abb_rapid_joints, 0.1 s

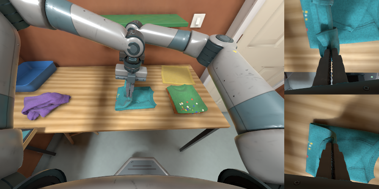R joints 95 10 -85 84 98 -87 -109, 615 73 134, -2 17 -98, 7 -98 -18, 3. L joints 119 18 -110 118 111 -79 95, 468 65 135, -1 17 -98, 7 -98 -17, 4. Torso joints 597. Base. Head 0 49. Camera 134 -6 519, 66 0 -75, 0 -100 0
T_ROB_R: MoveAbsJ [95.1,9.9,-85.2,84.5,97.7,-86.9,-108.8], vmax, fine, tool0;
T_ROB_R: g_MoveTo 2.8;
T_ROB_L: MoveAbsJ [118.7,18.3,-110.4,117.9,111.1,-78.6,94.6], vmax, fine, tool0;
T_ROB_L: g_MoveTo 4.3;
Set_torso [596.8];
Set_base [0.0,0.0,0.0];
Set_head [0.0,48.7];

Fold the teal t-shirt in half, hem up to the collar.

T_ROB_R: MoveAbsJ [95.1,10.3,-85.2,84.7,97.7,-86.8,-108.9], vmax, fine, tool0;
T_ROB_R: g_MoveTo 5.5;
T_ROB_L: MoveAbsJ [118.7,17.9,-110.4,117.7,111.2,-78.6,94.7], vmax, fine, tool0;
T_ROB_L: g_MoveTo 6.1;
Set_base [0.1,2.1,0.0];
